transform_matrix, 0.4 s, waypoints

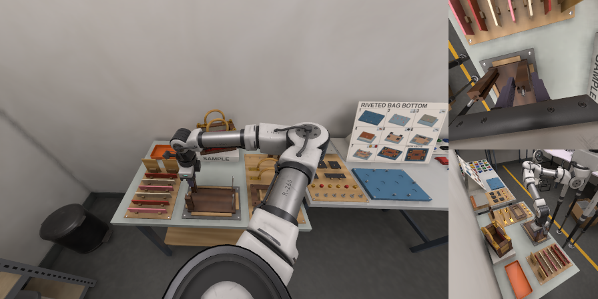R 636 155 102, 0 0 -100, 100 0 0, 32. Base. Camera 252 3 664, 72 3 -70, 4 -100 0
matrix: -0.003 1.000 0.002 0.636 1.000 0.003 0.001 0.155 0.001 0.002 -1.000 0.102; gripper: 0.032
base: 0.000 0.000 0.000

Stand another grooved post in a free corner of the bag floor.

matrix: -0.003 1.000 0.002 0.636 1.000 0.003 0.001 0.155 0.001 0.002 -1.000 0.114; gripper: 0.034
